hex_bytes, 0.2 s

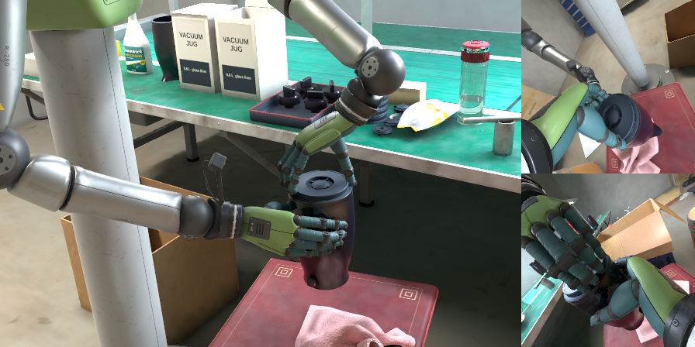R 59 553 987, 74 27 62, 65 -1 -76, 96, tips 15 -12 123, 20 110 122, 3 109 123, -13 106 122, -28 100 104. L 67 487 993, 0 100 0, 100 0 -5, 91, tips 17 10 124, 20 -97 125, 4 -96 125, -12 -91 122, -28 -92 108. Camera 1244, -3 42 91, 100 7 0

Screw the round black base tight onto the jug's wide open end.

8008008008008008000A38008008008008008008008008008008008008008008007FF8008008008008003437EC7FB803800800800800800800800800800800800800
